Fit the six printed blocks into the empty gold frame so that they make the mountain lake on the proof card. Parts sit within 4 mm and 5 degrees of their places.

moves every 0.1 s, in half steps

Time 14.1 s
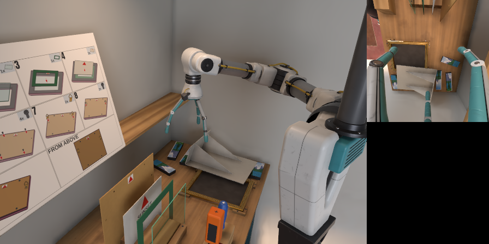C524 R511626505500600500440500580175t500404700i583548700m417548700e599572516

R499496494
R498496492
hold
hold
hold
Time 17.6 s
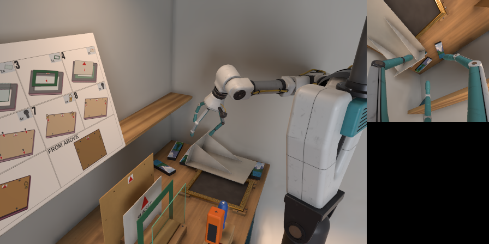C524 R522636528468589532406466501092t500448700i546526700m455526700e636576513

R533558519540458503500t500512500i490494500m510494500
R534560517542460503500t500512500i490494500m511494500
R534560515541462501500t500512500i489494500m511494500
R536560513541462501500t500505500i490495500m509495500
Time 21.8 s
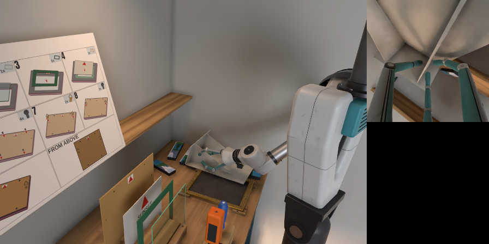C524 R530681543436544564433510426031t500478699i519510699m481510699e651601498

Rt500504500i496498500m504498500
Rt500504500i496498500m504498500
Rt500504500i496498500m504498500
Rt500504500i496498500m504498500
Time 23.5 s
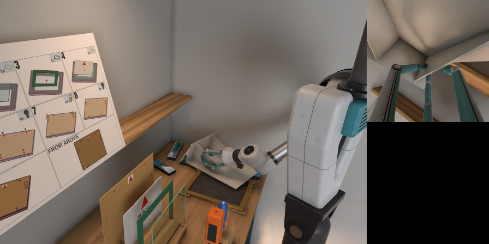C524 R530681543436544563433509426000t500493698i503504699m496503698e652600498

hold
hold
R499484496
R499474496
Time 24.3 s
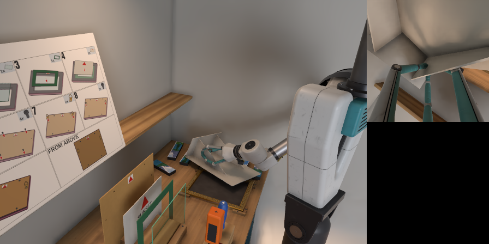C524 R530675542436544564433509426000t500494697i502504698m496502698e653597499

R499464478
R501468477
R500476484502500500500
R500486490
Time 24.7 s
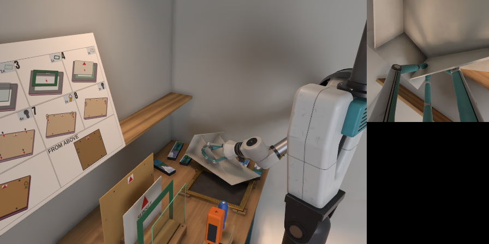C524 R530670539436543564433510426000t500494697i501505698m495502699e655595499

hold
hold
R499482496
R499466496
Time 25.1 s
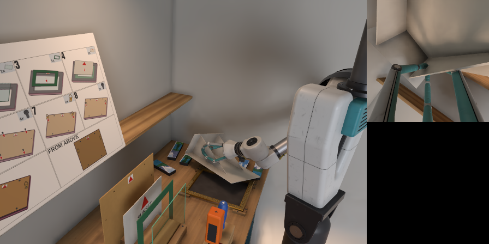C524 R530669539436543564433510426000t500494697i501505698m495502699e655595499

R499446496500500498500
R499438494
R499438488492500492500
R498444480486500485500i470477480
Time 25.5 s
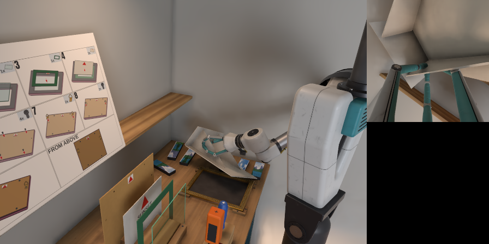C524 R530660538437546563433510426000t500493698i499505697m494501699e657591500

R496454472481502480500t500527488
R495468466478502476500i473477481
R494474464476504475500e480466523
R493474467476506475500i474477482
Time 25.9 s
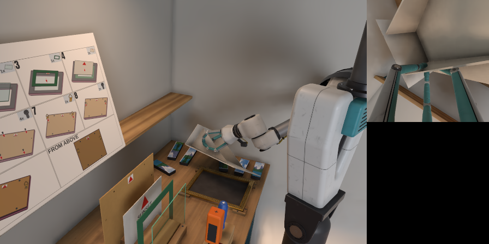C524 R530656534445561557433509426000t500493698i498505697m493500699e656586503

R493472467476508475500
R493474467476508475500
R493474469476510477500i475476483
R493476469474510477500
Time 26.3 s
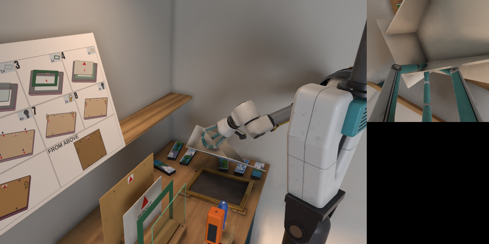C524 R530653528457575550431508428000t500492698i497504697m493500699e649582507

R493478469474512477500
R494478471474514477500i476476483
R494478471474514477500
R494480471474514477500
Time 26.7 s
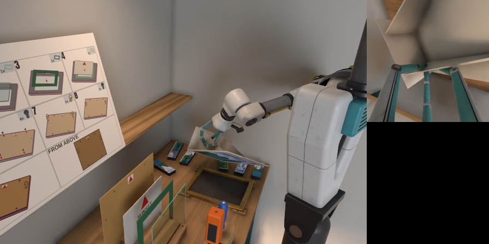C524 R530650523470586541427507432000t500492698i497504697m493499699e641579510

R494482473474514477500i477476483
R492484473473516479500i477475483
R494484475473516479500e450478515
R494486475473518479500t499529487e454476514
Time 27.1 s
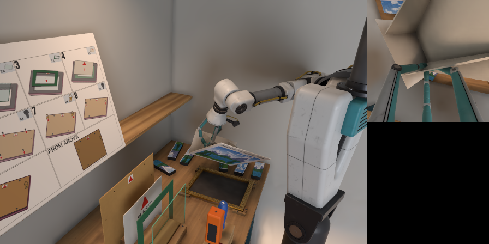C524 R530649519482594530422506437000t500492698i497504697m493499699e632577513

R494486475473516479500t499529487
R492488475471518482500t499529487
R493490477469518482500i478475484
R493492477470518484500i478474484
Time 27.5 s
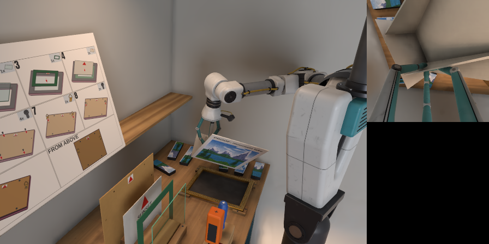C524 R529648514496599514416504445000t500492698i497504697m493499699e624574515

R495494479470518484500
R495496479470518484500t499529486
R496496480470520484500t499529486i479474484
R496498480468520485500t499529486
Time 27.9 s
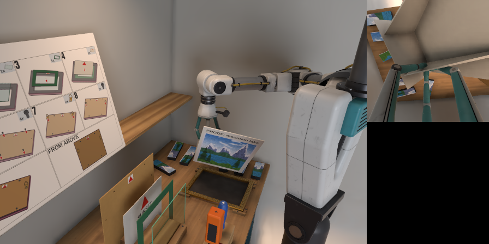C524 R529648510505600497411503454000t500492698i497503697m493499699e618573515

R496500482468520487500t499529486
R496500482468520487500t499529486
R497504484469520488500t499530486i479474484
R497504486469520488500t499530486i480473484
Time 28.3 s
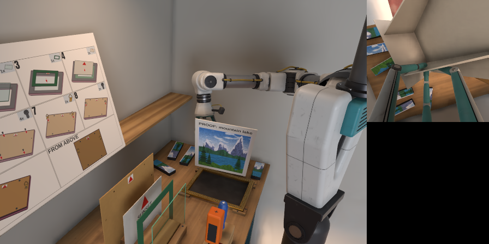C524 R529648507511597480407503463000t500492698i498503697m493499699e613574515

R497506488467520491500t499530486
R500508490467520491500t499530486
R500508492468520493500t499530486
R501510494468520493500t499530486
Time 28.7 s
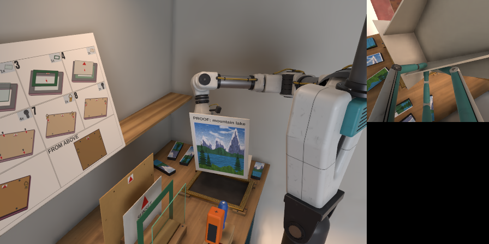C524 R529650504512591461404501473000t500492698i498503697m493499699e610577514

R501508496468522495500t499530486
R502508500468522495500t499530486i481472484
R502508502470522496500t499530486
R502506502473520498500t499530486
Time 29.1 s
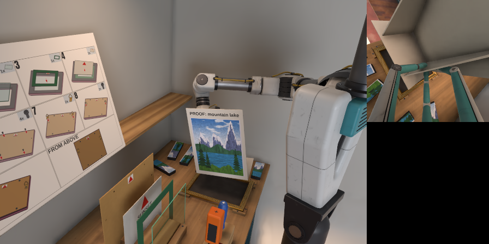C524 R529651503508581442401500487000t500492698i498503697m493499699e609580513

R502504500477518499500t498530486
R502502500481516498500t498530486
R502500500487510499500t498530486
Rt498530486i481472485
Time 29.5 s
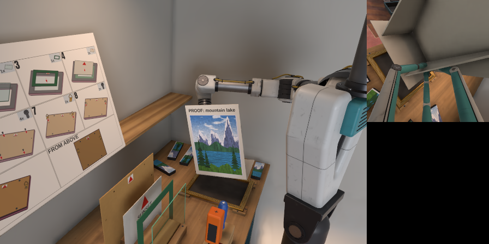C524 R529651503504575434400500495000t500492698i498503697m493499699e609582513

Rt498530486i482472485
Rt498530486
Rt498530485
Rt498530485
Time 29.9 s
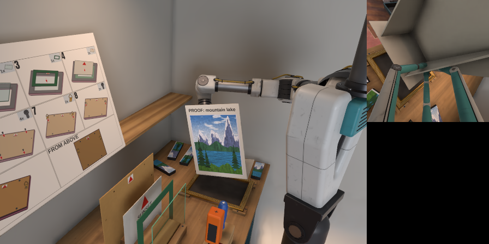C524 R529651503503574433400500495000t500492698i498503697m493499699e609582513

Rt498530485
Rt498530485i483472485
R501498494t498530486
Rt498530486
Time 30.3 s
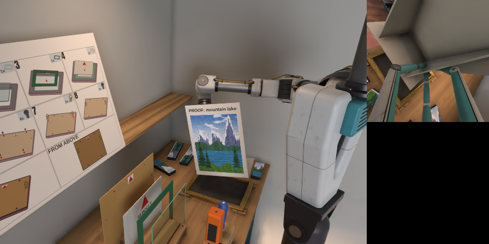C524 R529651503503574433400500495000t500492698i498502697m493499699e609582513

Rt498531486
Rt498531486
Rt498531486i483472486
Rt498531486
Rt498531486
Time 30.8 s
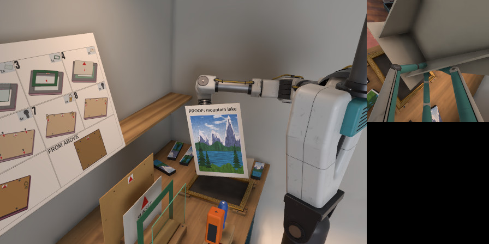C524 R529651503503574433400500495000t500492698i498503697m493499699e609582513

R503504497498500502500t498531486i484472486
R508518498497502507500t498531485
R512534497495502513500t498531485e522516497
R516546498492502518500t499530486i471480481e529522494
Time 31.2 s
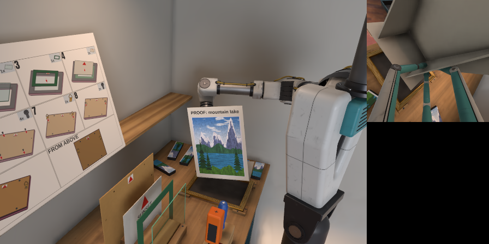C524 R530654503501574432400497495000t500492698i498502697m493499699e611583512

R518552498490502521500t499530486
R518556498491502523500t499530486
R518558498493502522500t498530486i477479485
R518558498492502520500t498530486
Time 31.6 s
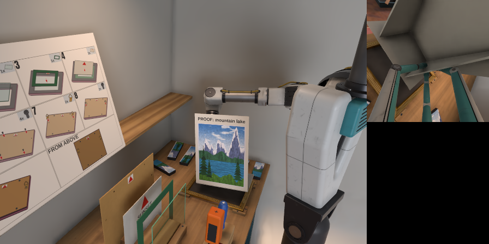C524 R532664503490569428402483497000t500492698i497504697m493499699e616588511

R514556497494502518500t498530486
R509554496495502513500t498530486i477479484
R505546497t498530486
R503536497t499529486i472479481
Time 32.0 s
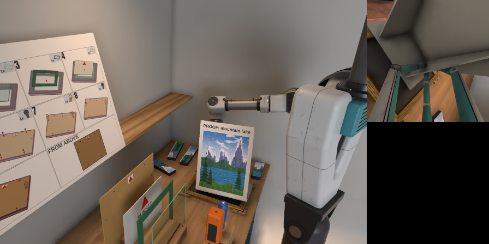C524 R533673503484566426403475499000t500492698i498504697m493499699e618594509

R502526498t498530486i477480484
R501520496500500500500t499529487i472479482
R501518496t498529487i477480485
R499514496t499529487i472479482
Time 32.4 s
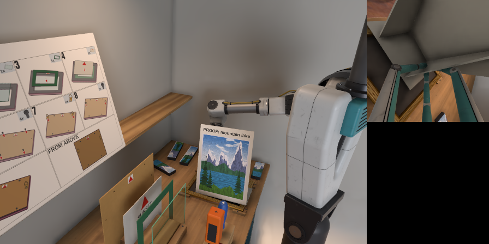C524 R534677503484566426403475499000t500492698i497504697m493499699e617596508

R499512496t498529486i477480484
Rt499529487i472479482
Rt499529487
Rt499529487i472479481
Rt499529487
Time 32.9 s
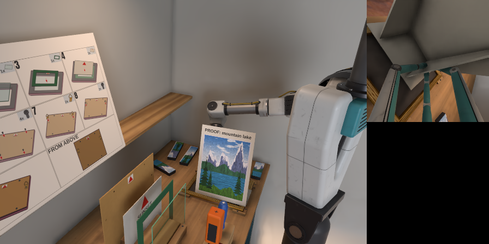C524 R533678503484566426403474499000t500492698i497504697m493499699e616596507

Rt499529487
R502504498500500500500t499522491i479484487m529487486
R502502498t500508497i492494496m510495496
R502500498t500499500i501500500m499500500
Rt500499500i501500500m499501500
Rt500498500i501500500m499501500
R499498496499504494500t500498500i501500500m499501500
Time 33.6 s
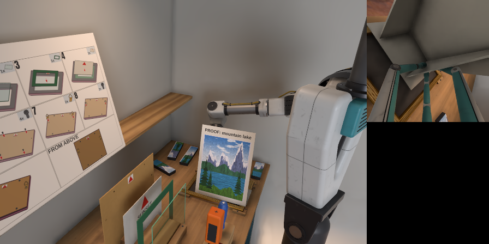C524 R534678503483565426403474499004t500490698i500506698m491501699e616596507

R497496497497510488500t500494500i506502500m495504500
R495494497497514484500t500487501i515505501m490508500
R496494499498516482500t500483501i521507501m487511500e491490504
R496494499498516482500t500488501i517506502
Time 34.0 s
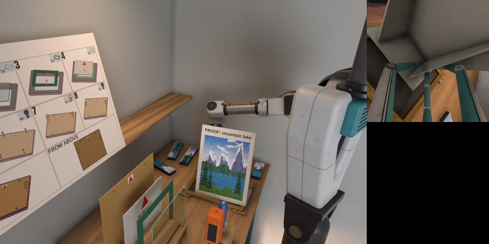C524 R533678503484565426402480504021t500480699i509509698m484506699e616596508

R496494499496516480500t500496500i510503501m494506500
R498496498496516480500
R498494498496516482500t500501500
R499486506
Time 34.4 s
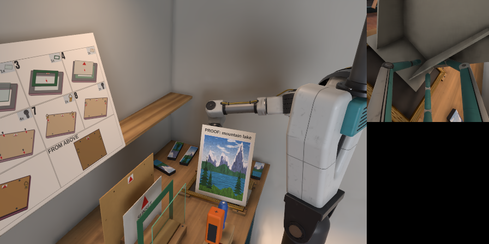C524 R532678503484566426401493515042t500473699i523513699m476514699e615595508

R503474512499506494500i501500500
R506466517
R506462519
R506460519
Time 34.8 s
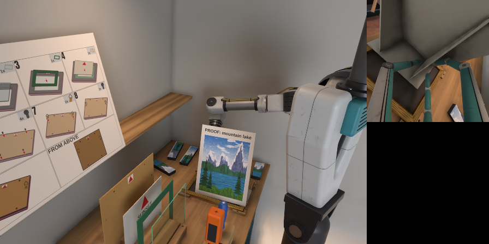C524 R533673506484566426402495517042t500473699i524513699m476514699e615593509

R508460519
R506462519
R505464515
R504474509
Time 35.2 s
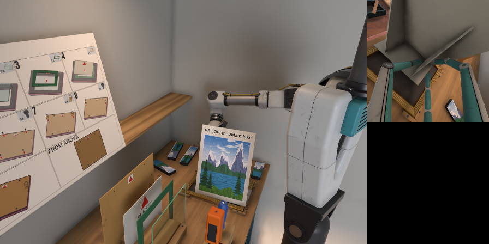C524 R534668509484566426402495517042t500473699i524513699m476514699e616590510

hold
hold
hold
hold
R503484505
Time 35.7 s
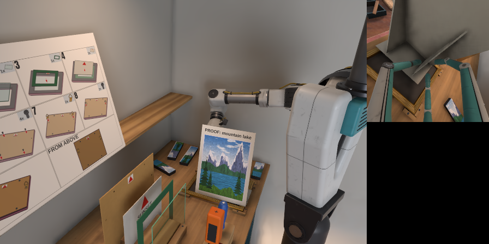C524 R534666510484565426402495517042t500473699i524513699m476514699e616589510

R509468512
R515446521501504494500e507468513
R524432523501508485500
R533424517501518467500
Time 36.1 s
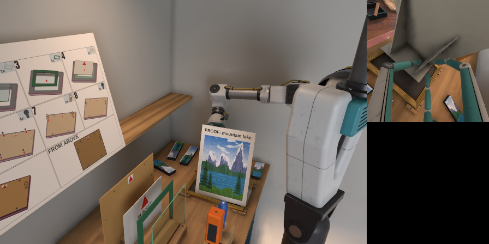C524 R536661513484566426402497518042t500473699i524513699m476514699e618585512

R542424505501528451500
R548428494505538438500
R551432489505542431500
R550434485507544429500
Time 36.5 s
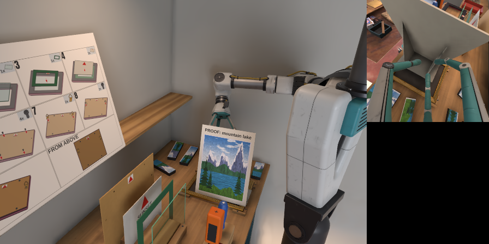C524 R544648515492571430411526537042t500473699i524513699m476514699e625577514

R548436485509546428500
R548436485511548430500
R548436485513548431500
R550436485515548431500
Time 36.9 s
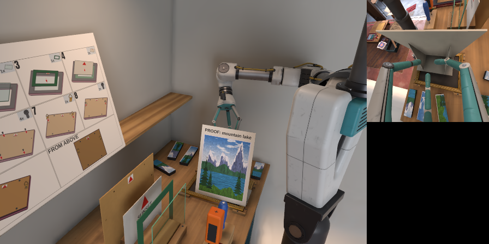C524 R553638513504576435440554559042t500473699i524513699m476514699e630570515

R550436485516550433500e519452504
R548438483518550434500e521454502
R548438485521550436500e517452502
R549438483523550436500
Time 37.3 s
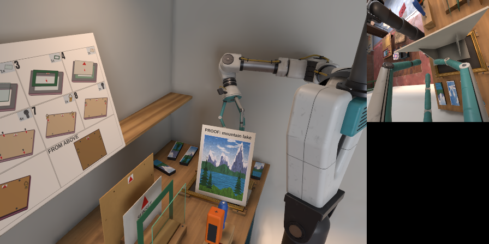C524 R562629512515579440482562577042t500473699i524513699m476514699e634562515

R550438485525550435500e516448500
R550438485527552437500e514440499
R548438485529550438500
R546440484532550442500e511416493
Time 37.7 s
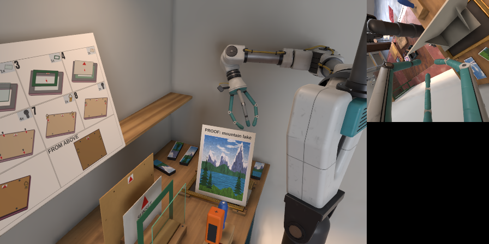C524 R570620510526580445521551584042t500473699i524513699m476514699e636552515

R544444484531546446500e507416492
R538452487529540455500e504418491
R528462490521530467500e502438491
R517476492514518479500
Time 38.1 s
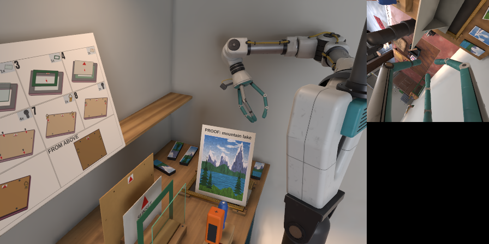C524 R578611509537579452555523580042t500473699i524513699m476514699e637539514

hold
hold
hold
hold
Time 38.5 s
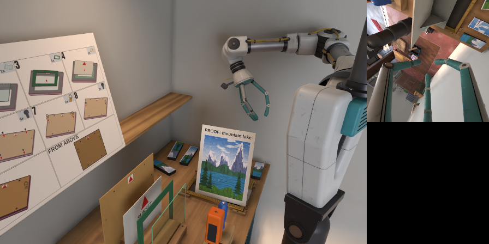C524 R579610509539579452559518579042t500473699i524513699m476514699e637537514

B500501505
B500501518
B500500537
B500500553
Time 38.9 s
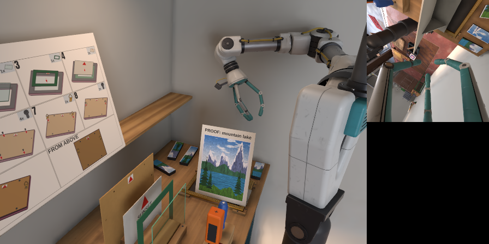C524 R571610508542579455553518582042t500473699i524513699m476514699e630537516

R497498497 B500500561
B500500561
B500500553
B500500538
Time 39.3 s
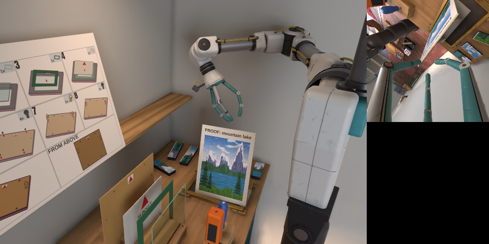C524 R551610504549579463539518590042t500473699i524513699m476514699e607537522

B500500519
hold
hold
hold
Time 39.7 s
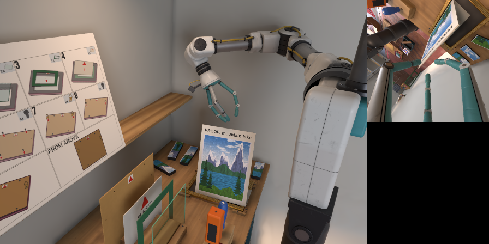C524 R549610504549579464538518591042t500473699i524513699m476514699e603537523

hold
hold
hold
hold
R500514492
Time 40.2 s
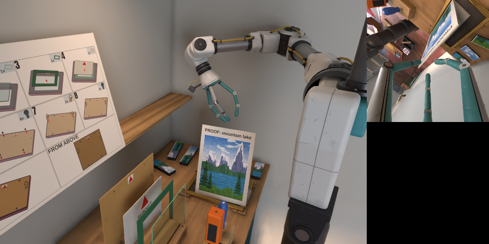C524 R549610504549579463538518591042t500473699i524513699m476514699e603537523

R497530488
R496546482
R496552480
R496556480
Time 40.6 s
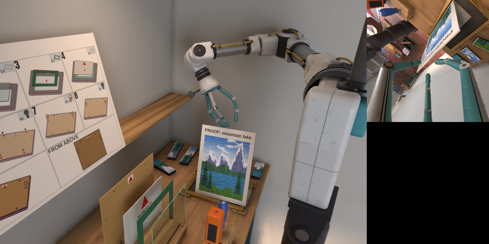C524 R548616502550579463538518591042t500473699i524513699m476514699e602539523

R498556480
R498548480
R496536480
R495524479
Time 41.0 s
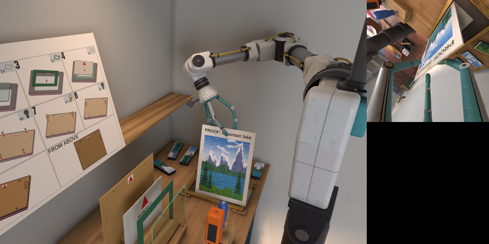C524 R547625499550579463538518591042t500473699i524513699m476514699e600543524

R493516479
hold
hold
hold
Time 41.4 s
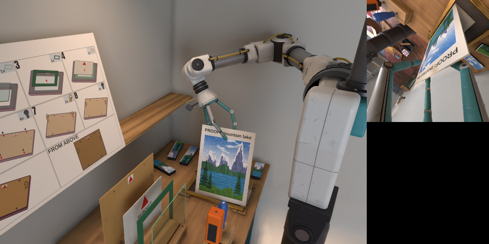C524 R547627497549579463538518591042t500473699i524514699m476514699e599543524

R501498496
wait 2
Rt500505501
Rt500513497
Rt500513497
Rt500513496
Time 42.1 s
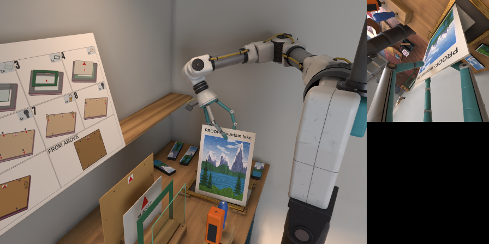C524 R547627497549579463538518591035t500484697i524514699m476514699e599543524

Rt500513496
Rt500512496
Rt500511496
Rt500509497
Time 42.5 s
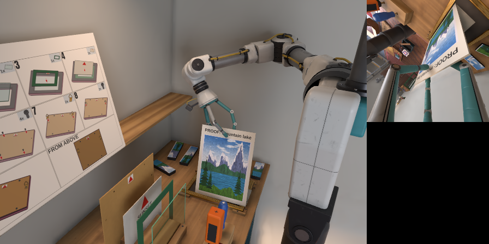C524 R547627497549579463538518591025t500499693i524514699m476514699e599543524

Rt500508498
Rt500508498
Rt500508497
Rt500509496
Rt500510495
